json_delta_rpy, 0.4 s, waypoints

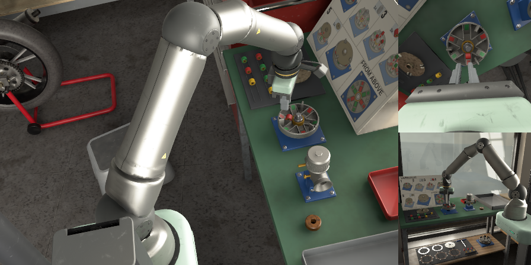R 386 -417 90, 0 0 -100, -88 47 0, 16. Base. Camera -432 -190 1042, 63 2 -78, -14 -98 -14

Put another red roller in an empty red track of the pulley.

{"arm": {"position": {"x": 156.8, "y": 35.1, "z": 3.2}, "rotation": {"roll": -0.3, "pitch": 0.0, "yaw": 21.1}}, "base": {"forward": 0.0, "left": -0.1, "turn_left": 0.0}}
